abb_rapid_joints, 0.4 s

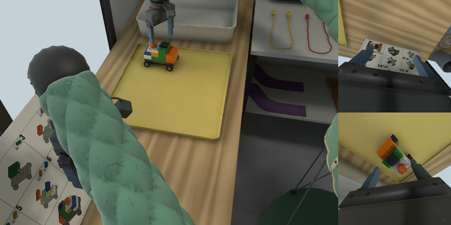R joints 115 55 -110 100 -76 88 -101, 786 -364 134, 0 0 -100, 60 80 0, 84. L joints 119 51 -99 96 109 -101 45, 774 321 288, 0 0 -100, 0 100 0, 110. Torso joints 452. Camera 539 631 780, 15 -67 -73, -98 -20 -3
T_ROB_R: MoveAbsJ [115.2,55.4,-110.2,99.7,-76.4,88.4,-101.3], vmax, fine, tool0;
T_ROB_R: g_MoveTo 83.7;
T_ROB_L: MoveAbsJ [118.6,51.3,-99.0,95.9,108.8,-101.3,45.1], vmax, fine, tool0;
T_ROB_L: g_MoveTo 110.0;
Set_torso [451.8];

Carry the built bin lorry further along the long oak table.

T_ROB_R: MoveAbsJ [113.6,55.3,-108.6,99.1,-77.2,89.0,-127.2], vmax, fine, tool0;
